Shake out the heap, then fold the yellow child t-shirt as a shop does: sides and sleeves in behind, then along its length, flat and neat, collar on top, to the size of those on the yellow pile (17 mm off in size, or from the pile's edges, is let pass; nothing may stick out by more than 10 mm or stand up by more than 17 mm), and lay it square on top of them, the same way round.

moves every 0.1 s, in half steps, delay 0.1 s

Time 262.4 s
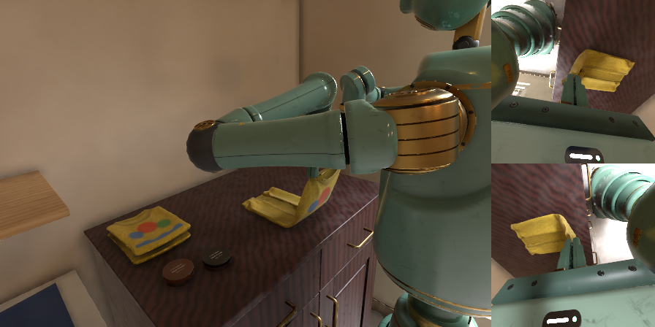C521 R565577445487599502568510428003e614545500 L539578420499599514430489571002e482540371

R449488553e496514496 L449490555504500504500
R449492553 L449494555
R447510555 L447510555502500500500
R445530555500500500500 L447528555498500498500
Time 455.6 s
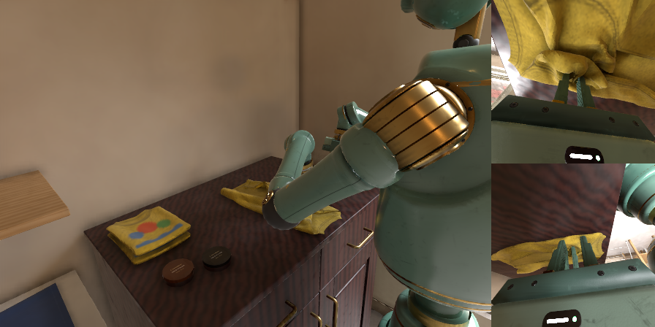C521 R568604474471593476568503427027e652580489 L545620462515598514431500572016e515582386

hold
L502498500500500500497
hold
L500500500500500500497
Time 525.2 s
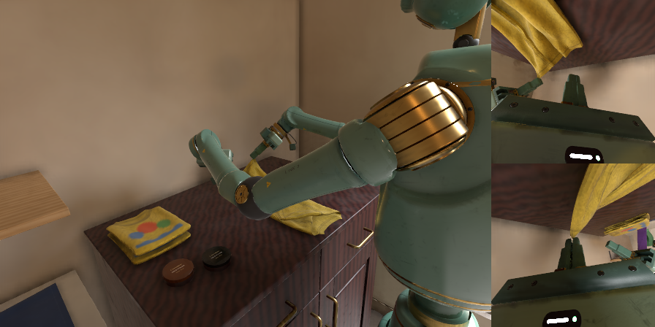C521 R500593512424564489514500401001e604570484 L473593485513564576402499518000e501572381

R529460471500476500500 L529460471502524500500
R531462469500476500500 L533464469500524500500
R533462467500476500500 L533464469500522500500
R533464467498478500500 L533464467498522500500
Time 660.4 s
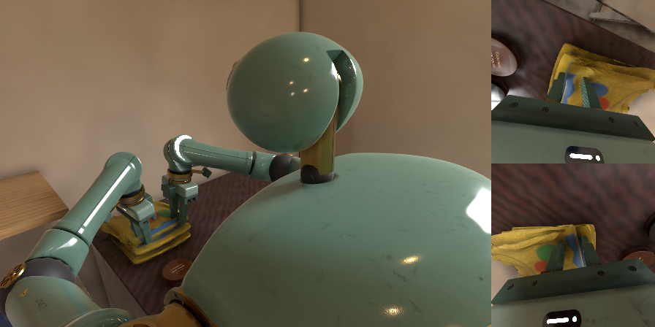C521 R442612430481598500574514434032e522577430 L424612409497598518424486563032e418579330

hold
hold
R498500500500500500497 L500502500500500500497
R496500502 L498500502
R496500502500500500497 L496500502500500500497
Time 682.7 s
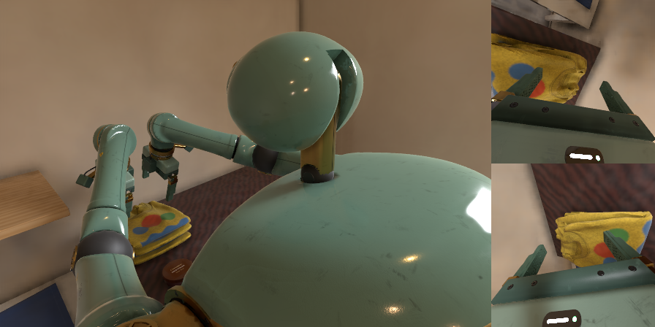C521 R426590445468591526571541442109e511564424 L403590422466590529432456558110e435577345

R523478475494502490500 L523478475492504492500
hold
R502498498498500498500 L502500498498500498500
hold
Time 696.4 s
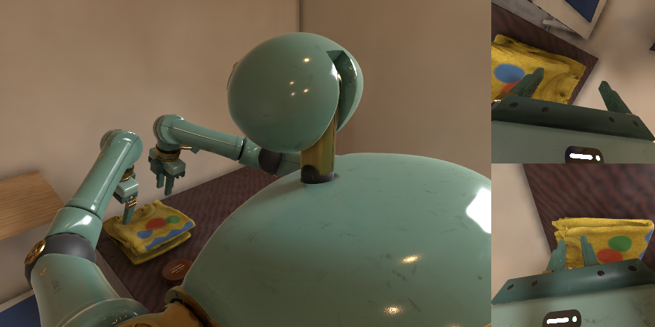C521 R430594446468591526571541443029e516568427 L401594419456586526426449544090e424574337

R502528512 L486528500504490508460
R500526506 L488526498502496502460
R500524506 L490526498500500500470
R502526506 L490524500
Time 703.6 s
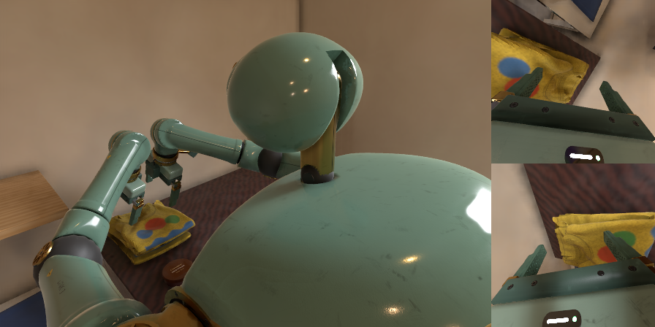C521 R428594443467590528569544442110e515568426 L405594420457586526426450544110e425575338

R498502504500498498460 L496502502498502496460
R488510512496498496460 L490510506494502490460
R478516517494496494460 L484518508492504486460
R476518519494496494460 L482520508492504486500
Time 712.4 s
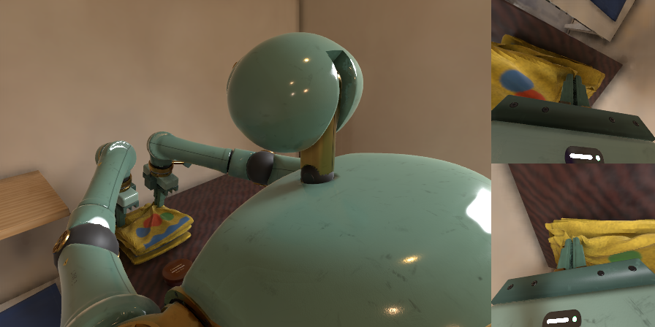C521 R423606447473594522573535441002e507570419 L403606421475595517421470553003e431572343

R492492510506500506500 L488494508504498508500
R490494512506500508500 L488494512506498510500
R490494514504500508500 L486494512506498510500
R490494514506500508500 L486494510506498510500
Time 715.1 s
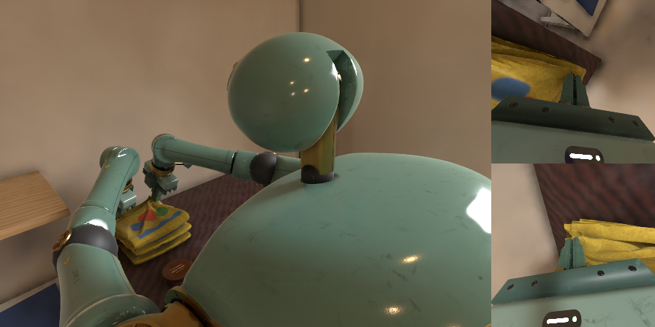C521 R419605455461586532567550446002e510572421 L395605427458587526426451546003e430573343

R504508498502500502500 L500508498e498508498
R504508500 L500510498e498508498
R504504498 L500508498500500502500
R504502498 L500504498
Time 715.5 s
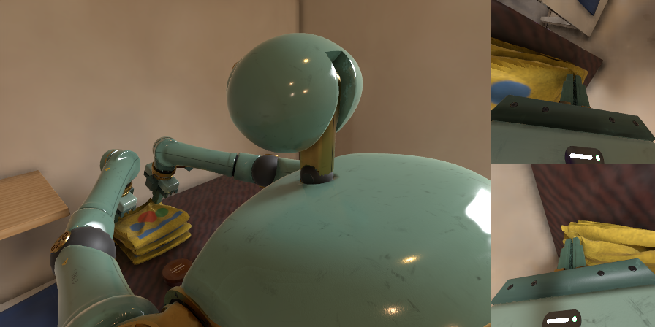C521 R419607454460586532567551446002e511574422 L395607427458587526426451546003e430574342

hold
hold
R496496502500500500525 L496496502500500500524
R492494506 L490492506
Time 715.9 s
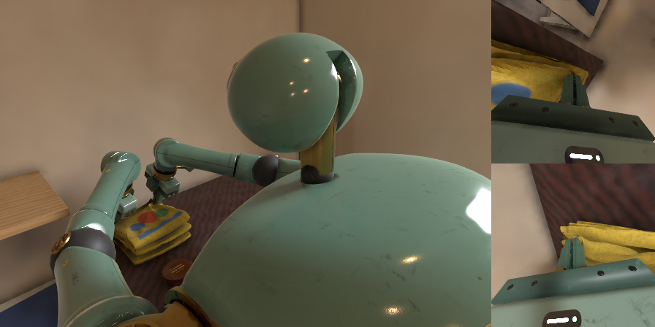C521 R419607454460586532567551446002e511574422 L395608427457587526427450546003e430574342

R490490508 L488490508
R488490508 L488490508
R488492510504500504500 L490494508504500504500
R488496512506500508500 L488496510506500508500
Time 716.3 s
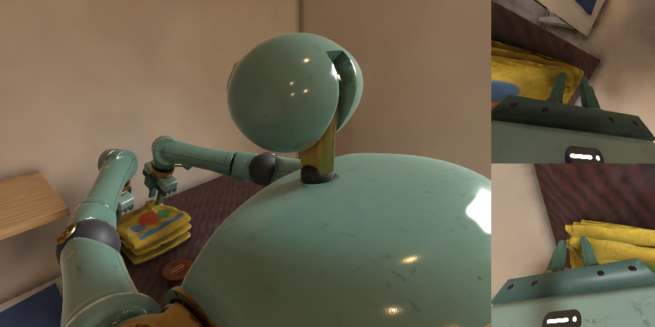C521 R417606456460586532567551446027e508572420 L392607429457587526426450546027e432570344

R488496512506500508500 L488496512506500510500
R488496514506500508500 L488496512506500510500
R488496512508500510500 L490496512506500510500
R488496512508502510500 L490498510506500510500
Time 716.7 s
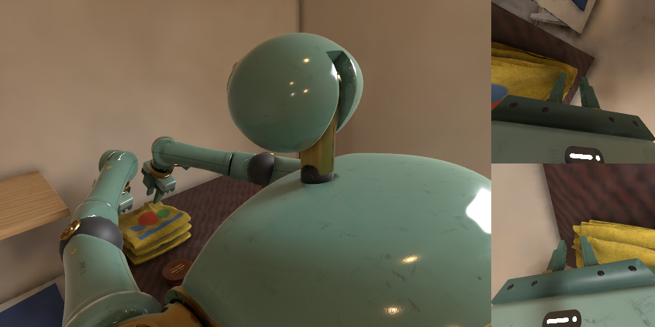C521 R415605459456582535564557449027e508572420 L390606431452583529430444544027e433570345

R490496512506500508500 L490496512506500510500
R490496512506500508500 L488494510506500508500
R494490506 L494488506
R498482500 L500480502
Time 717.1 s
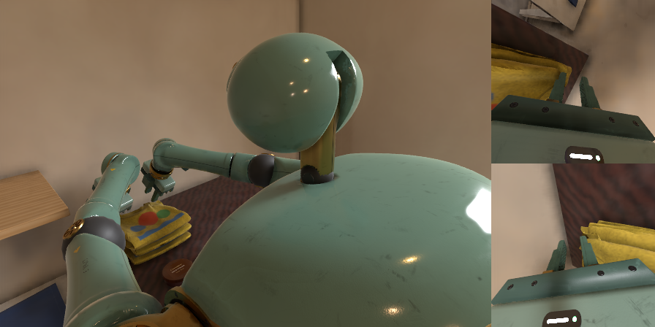C521 R412605462451578540560563451027e508573420 L387606434447578533433438541027e433570345

R500474496 L504476500500500502500
R500476496 L504476500
R500476496 L504478500
R500478496 L504478498
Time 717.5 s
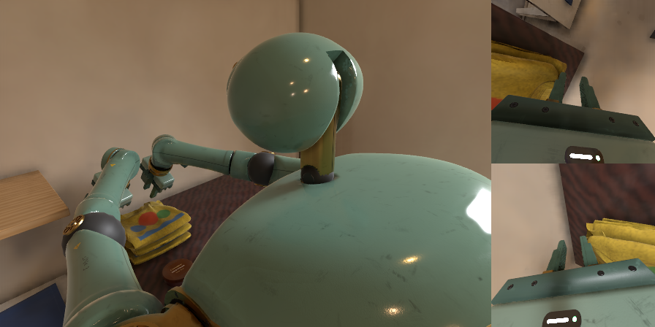C521 R412601462450577540560564452027e508571420 L387602434446578533434437541027e434568346

R500486496 L502484498
R500494498
hold
hold
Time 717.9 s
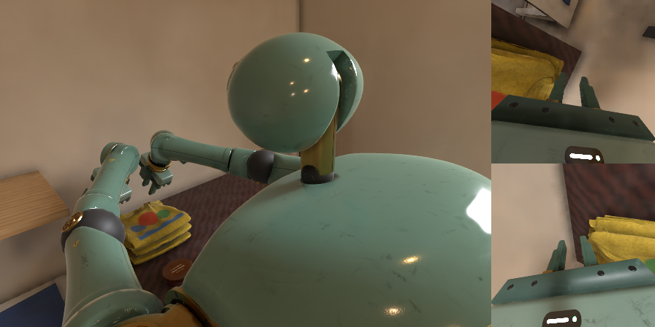C521 R412598461450577540560564452027e508570420 L388599434446578533434437541027e434567346

R514486482496500494540 L516488488496504494540
R527476465490500488540e510484512 L531476477492506488540
R535470457488502484540 L537468469490506484540
R537470457486502482540 L537468469490508484540
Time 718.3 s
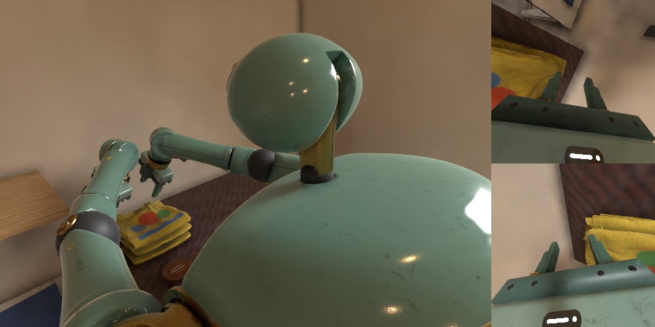C521 R413597459452579539562561450056e509568421 L390598433449580532433439543044e432568344

R535470457486500482536 L537468469490508486540
R535470457486500482500 L537468469490508486513
R535470457486502482500 L537468469490506484500
R533472459486502482500 L535470473490506484500
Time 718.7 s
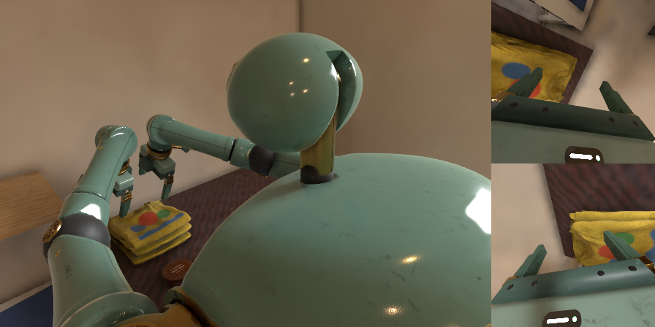C521 R421590449464588530568547444110e509565422 L398590426460587529430451552110e429567342

R521480473492500488500 L524480483492504490500
L510492492
hold
hold
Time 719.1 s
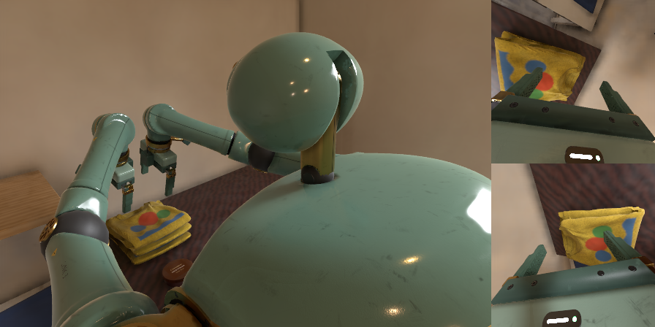C521 R426586444471592525571538441110e509562421 L403586422468591525428459556110e429566342

hold
hold
L504498500
hold
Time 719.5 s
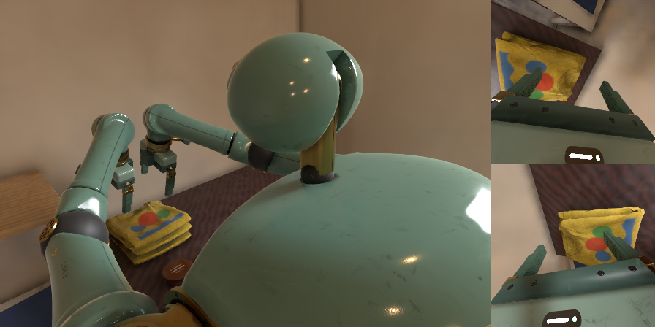C521 R426586444471593524571538441110e509562421 L403587422468591525428459556110e428566342

hold
L502500498
hold
hold
R494506496500496500460 L515504478496500494460e486508488
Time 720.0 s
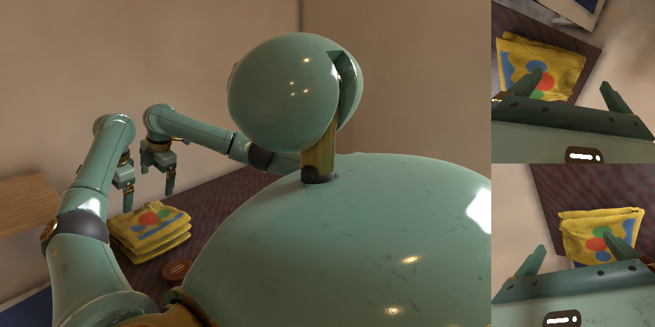C521 R426586444471593524571538441110e509562421 L404587422468591525428459556110e429566342

R488512494500490500460 L533512457492502490460
R484514492500488502460 L539516447490504488460
R484514492500488502460 L539516447490504486460
R484516492502486502460 L539516447490502486460e465502467
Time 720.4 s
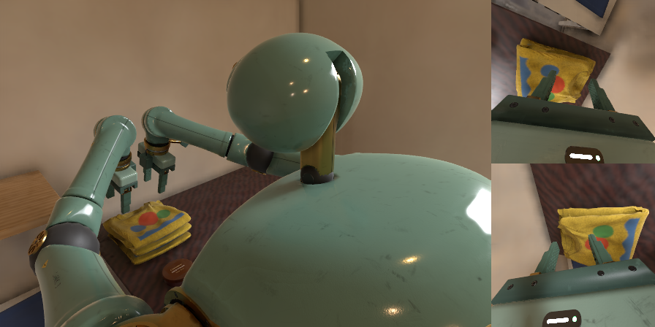C521 R423588443470593523574538445053e508563420 L409589415473594522427465559063e425570339

R482516492502488502471 L539518449488502488466e461484461
R480520490500492502500 L531518461490504490500e469480471
R476526489 L523522477492504490500e484494482
R472530487 L520524486494504492500
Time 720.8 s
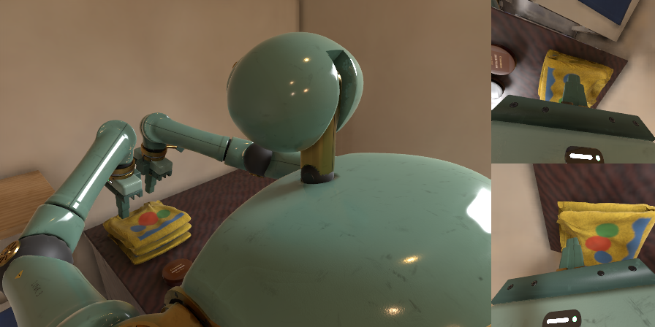C521 R420592442467592521578539451000e506564418 L416593406481597516426475562000e418569332

R472530487 L518524486496502494500
R474530487 L518522486496502494500
R474528487 L518520488496504496500
R484524490 L512514492
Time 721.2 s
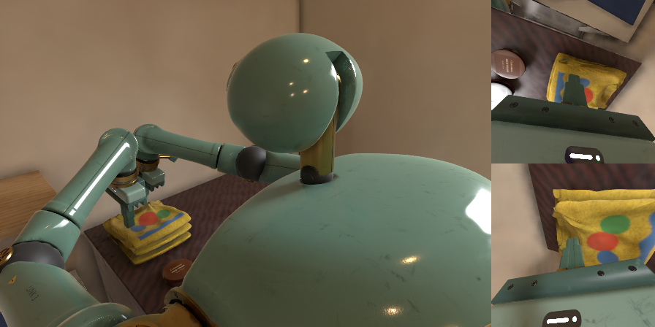C521 R414598440467592520578539451000e501565412 L419597404485598513426480564000e416571330

R494520496 L504508496498500498500
R500518500
R502516500 L502502500
R502516500
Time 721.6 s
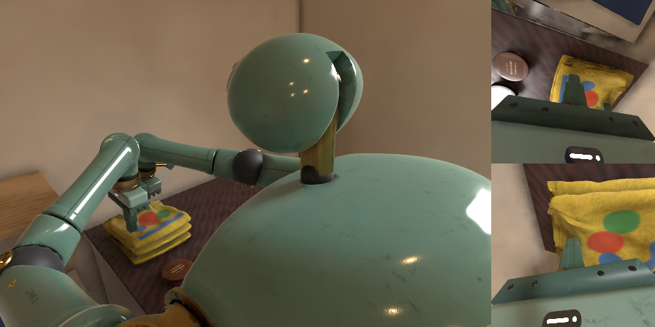C521 R411604438467592520578539451000e499566410 L421600402487598511426483565000e416572329

R502516500 L502502498
R500518498 L502502500
R502516500 L500502500
R506510504
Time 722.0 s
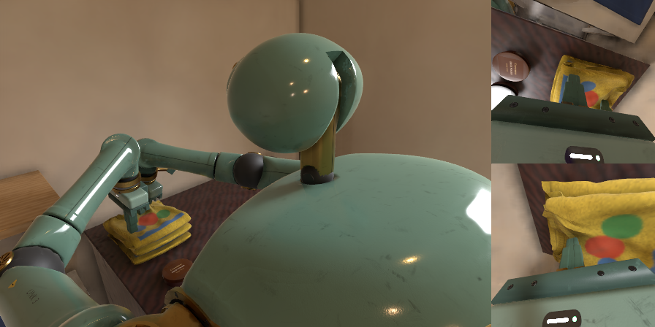C521 R411608438467592521578539451000e499568410 L421601402487598511426483565000e416573329

R510502508
R512500510
R514500512
R514500512
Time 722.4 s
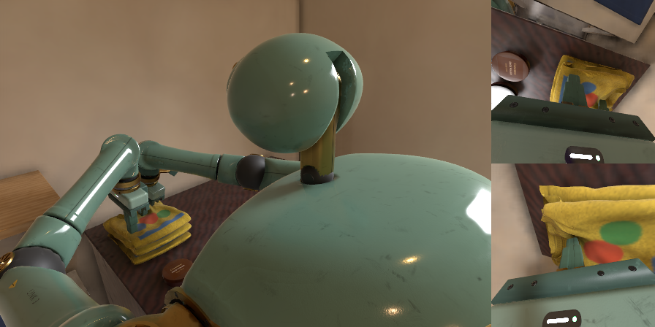C521 R413609440467592521578539451000e501570412 L421601402487598511426483565000e416573329

R514498510
R514498512
R512498512
R512500512
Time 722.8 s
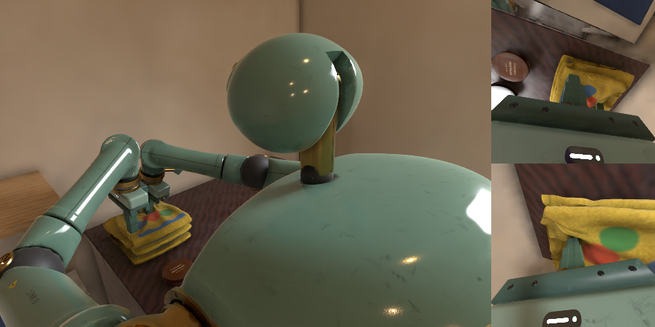C521 R416609442467592520578539451000e504572415 L421601402487598511426483565000e416573329

R514500512
R514500512
R514498512
R512498512
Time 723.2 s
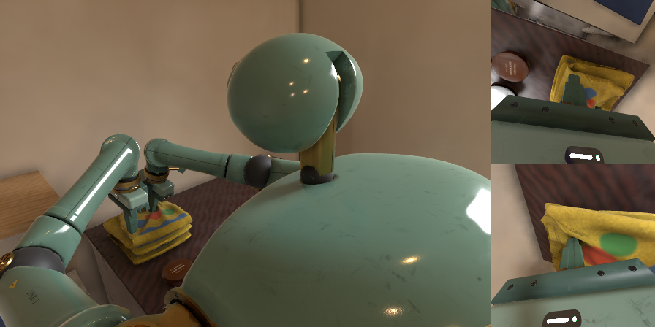C521 R418609445467592521578539451000e506573418 L421601402487598511426483565000e416573329

R512500510
R512500510
R514498512
R514498512
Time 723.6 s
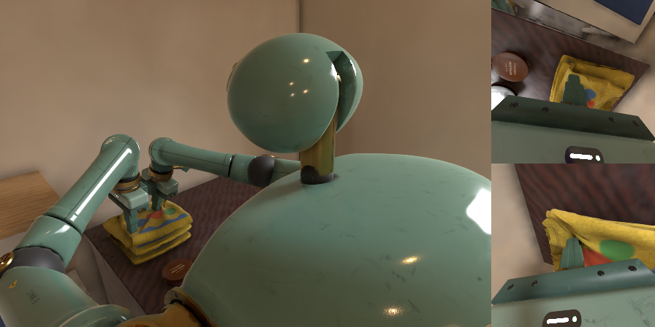C521 R421610447467592521578539451000e508574420 L421601402487598511426483565000e416573329

R512498510
R508490506
R506480502
R504472500
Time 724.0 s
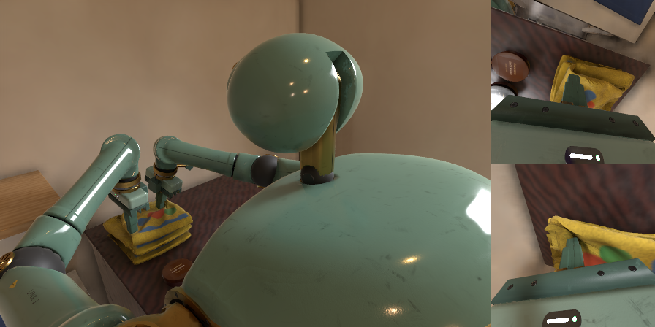C521 R423609449467592520578539451000e510574422 L421601402487598511426483565000e416573329

R502472498
R502472498
R502476498
R502484500
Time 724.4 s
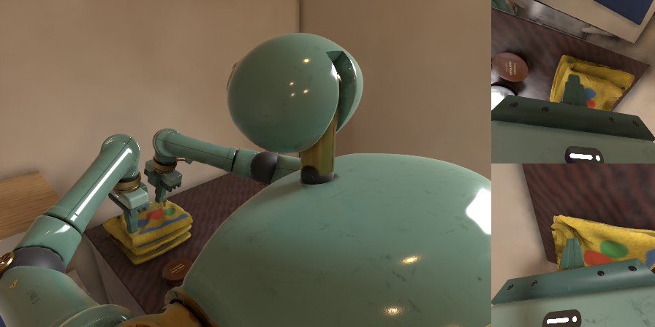C521 R423603449467592520578539451000e510571422 L421601402487598511426483565000e416573329

hold
hold
R502498498
hold
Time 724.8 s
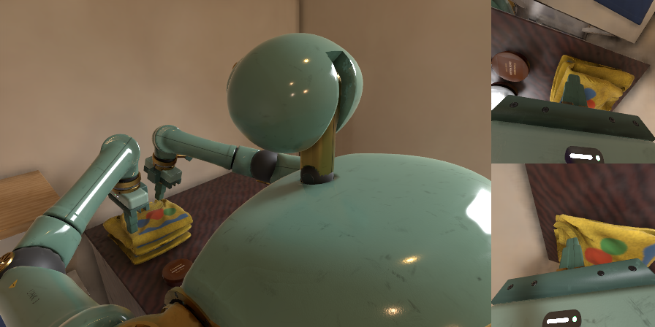C521 R424602449467592520578539451000e510570422 L421601402487598511426483565000e416573329

hold
R500498502502500500500 L487498522506498506500
R500498506502500502500 L469496545510496512500
R500496508502500504500 L461496557512496516500
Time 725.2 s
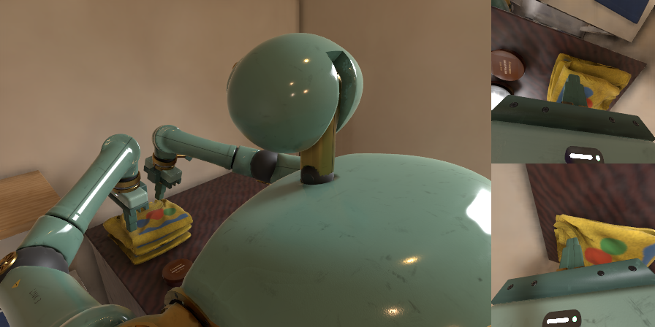C521 R423601450467592521578539452000e510570422 L419601405484598514426479564000e417573330

R500498508 L461494559512496516500
R500496506502500504500 L461494557514496516500
R500496506 L461494557514496518500
R500498506502500502500 L459492557514496518500
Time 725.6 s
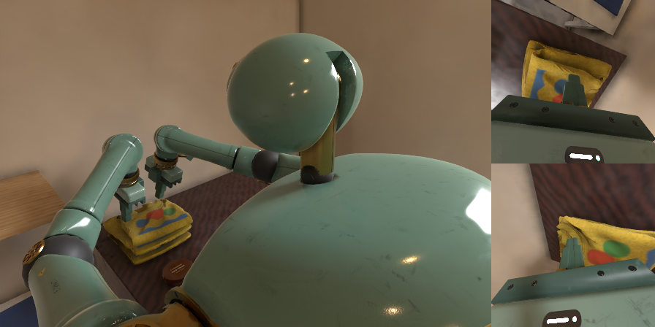C521 R423601451464591522577542452000e511571423 L410600417474594521427467560000e423573337

R498498506502500502500 L463494555512496516500
R498498504502500502500 L473502541510496510500
R498500504 L485512526506498506500
R498502502 L490516518
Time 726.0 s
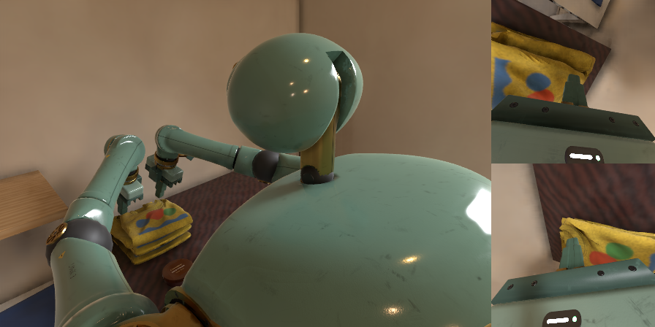C521 R423601453463590523577543453000e511571423 L404600427466590526429457555000e429570342

R498502502 L490518516
R498502502 L492518516
R500500504 L492518514
R500500502 L496514508
